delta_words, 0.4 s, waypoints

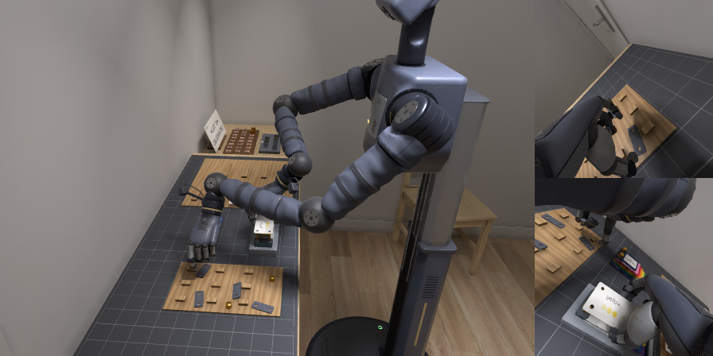R -5 709 1048, 0 100 0, -100 0 7, 55, tips 15 12 125, 24 82 126, 6 82 125, -10 41 60, -22 41 54. L -188 744 895, 0 100 0, 29 0 96, 41, tips 15 -8 117, 15 -85 119, 6 -43 74, -10 -40 66, -21 -39 60. Base. Camera 802, 0 47 88, 100 0 0

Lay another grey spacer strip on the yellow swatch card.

R down 6 tipaway 0 close 15t500505500i500498500m500498500r500500500l501500500 L right 4 down 27 cw 1 close 1t500499500i500501499m500500499r500500499l499500499 B500500500
